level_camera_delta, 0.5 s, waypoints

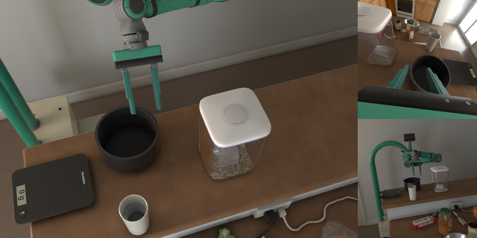R -95 855 605, 14 70 -70, -96 -7 -26, 62. Camera 1011, 0 83 55, 100 0 0

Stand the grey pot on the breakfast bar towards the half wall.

R525513496489483513500
